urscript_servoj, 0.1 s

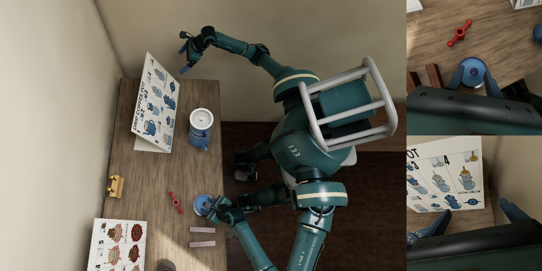R joints 22 58 4 101 -121 86 5, 510 -471 248, 57 2 -82, 3 -100 0, 110. L joints 77 68 -109 130 -138 44 45, 398 194 95, 44 -32 -84, -58 -81 0, 45. Torso joints 439. Base. Camera 487 318 1250, -7 -37 -93, -100 3 6
servoj([0.3836, 1.0168, 0.0766, 1.7555, -2.1140, 1.5068, 0.0944]) # right
rq_move(0) # right
servoj([1.3484, 1.1862, -1.8969, 2.2623, -2.4082, 0.7670, 0.7778]) # left
rq_move(150) # left
set_torso([0.439])
set_base([0.000, 0.000, 0.0000])

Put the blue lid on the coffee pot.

servoj([0.3819, 1.0165, 0.0772, 1.7558, -2.1144, 1.5061, 0.0944]) # right
servoj([1.3354, 1.1858, -1.9231, 2.2421, -2.4476, 0.7403, 0.7982]) # left
rq_move(145) # left
